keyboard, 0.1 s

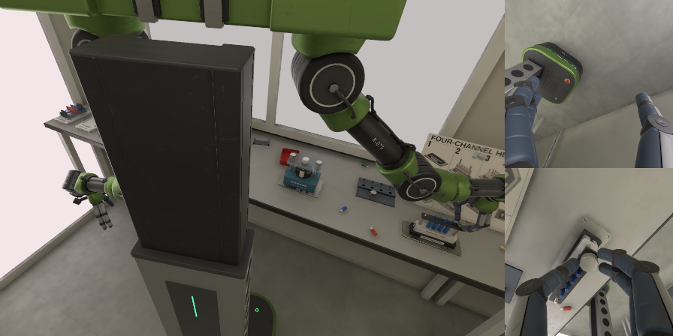R 751 693 597, 0 100 -1, 24 -1 -97, 25, tips 0 -22 144, 12 20 146, -12 20 147. L -588 898 774, 23 97 -8, -30 15 94, 126, tips 0 75 145, 12 -74 147, -12 -74 147. Base. Camera 1663, 2 63 78, 100 -4 0

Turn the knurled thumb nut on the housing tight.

R> q2 thumb 0 -1 0
